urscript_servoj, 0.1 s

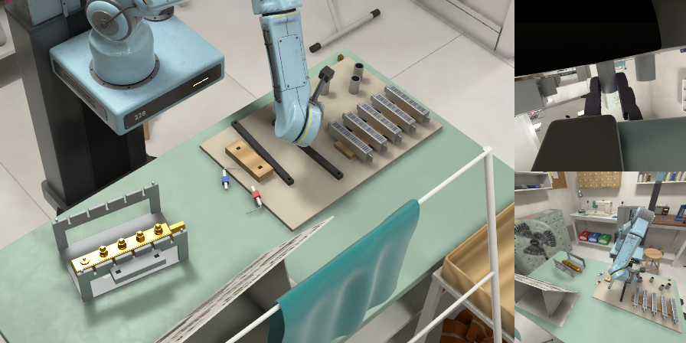R joints -27 50 -28 101 32 109 -13, 499 209 47, -43 73 -53, -86 -51 0, 21. Torso joints 517. Camera 1408 -803 1369, -48 45 -75, 66 75 3
servoj([-0.4670, 0.8713, -0.4973, 1.7685, 0.5549, 1.9065, -0.2317])
rq_move(180)
set_torso([0.517])

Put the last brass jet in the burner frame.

servoj([-0.4654, 0.8816, -0.4947, 1.7678, 0.5617, 1.9005, -0.2358])
rq_move(255)
